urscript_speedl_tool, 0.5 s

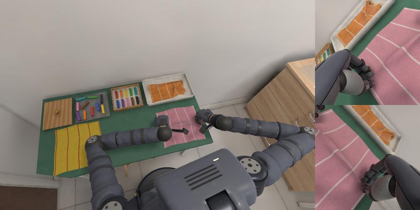R 276 895 373, 0 100 0, -45 0 90, 0, tips 15 40 123, 21 55 125, 5 56 125, -13 52 121, -28 54 109. L 70 895 339, 1 100 0, 1 0 -100, 2, tips 15 -39 124, 21 -56 126, 4 -56 125, -13 -51 122, -27 -53 109. Base. Camera 924, 3 88 47, 100 -3 0

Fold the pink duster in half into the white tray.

speedl(in_tool([-0.002, 0.007, -0.021, 0.00, 0.00, 0.00]), a=5) # right
rq_move(255) # right
set_thumb([0.000, 0.001, 0.001]) # right
set_index([0.001, 0.002, 0.001]) # right
set_middle([0.000, 0.000, 0.000]) # right
set_ring([0.000, 0.000, 0.000]) # right
set_little([0.000, 0.000, 0.000]) # right
speedl(in_tool([0.000, 0.001, -0.021, 0.00, 0.00, 0.00]), a=5) # left
rq_move(252) # left
set_thumb([0.000, 0.000, 0.000]) # left
set_index([0.000, 0.000, 0.000]) # left
set_middle([0.000, 0.000, 0.000]) # left
set_ring([0.000, 0.000, 0.000]) # left
set_little([0.000, 0.000, 0.000]) # left
set_base([0.000, 0.000, 0.000])
